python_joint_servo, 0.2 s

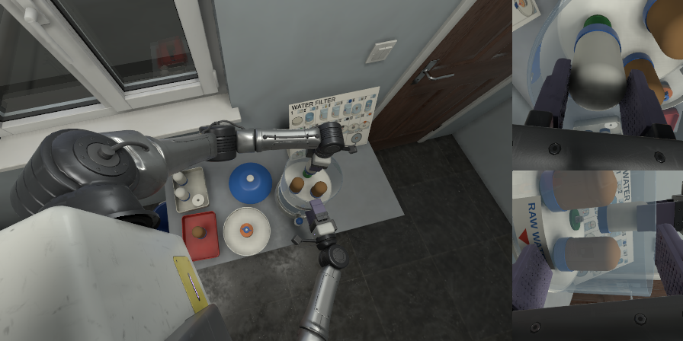R joints 12 3 -36 64 104 -42 -16, 445 85 1033, 27 95 -17, 5 17 98, 94. L joints 31 23 -39 78 36 -91 170, 539 221 1075, 0 0 -100, -62 -78 0, 46. Torso joints 697. Base. Head 60 69. Camera 188 49 1820, 18 31 -93, 87 -50 0
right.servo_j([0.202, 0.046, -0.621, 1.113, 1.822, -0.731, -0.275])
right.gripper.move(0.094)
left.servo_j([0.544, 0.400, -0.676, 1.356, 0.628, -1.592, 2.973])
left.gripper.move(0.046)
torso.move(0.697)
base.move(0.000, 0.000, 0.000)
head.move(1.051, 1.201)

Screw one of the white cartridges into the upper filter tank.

right.servo_j([0.201, 0.050, -0.628, 1.112, 1.808, -0.719, -0.269])
left.servo_j([0.486, 0.331, -0.576, 1.288, 0.522, -1.562, 3.010])
left.gripper.move(0.035)
head.move(1.049, 1.200)
